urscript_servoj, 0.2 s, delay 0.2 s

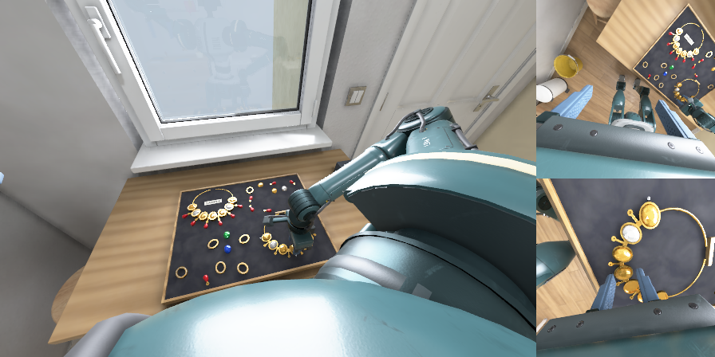R joints 76 75 -123 134 -129 61 9, 246 -287 850, 1 0 -100, 88 -47 1, 37. L joints 136 37 -104 100 -52 98 -119, 389 150 1276, 0 0 -100, 0 -100 0, 110. Torso joints 472. Base. Head -39 44. Camera 93 -52 1404, 56 -46 -69, -63 -77 0
servoj([1.3218, 1.3052, -2.1393, 2.3319, -2.2502, 1.0697, 0.1522]) # right
rq_move(170) # right
servoj([2.3712, 0.6523, -1.8161, 1.7539, -0.9114, 1.7159, -2.0691]) # left
rq_move(0) # left
set_torso([0.472])
set_base([0.000, 0.000, 0.0000])
set_head([-0.6874, 0.7670])

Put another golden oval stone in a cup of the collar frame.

servoj([1.4015, 1.2525, -2.0087, 2.1027, -1.9619, 1.0924, 0.0977]) # right
set_base([0.000, 0.000, 0.0001])
set_head([-0.6851, 0.7663])
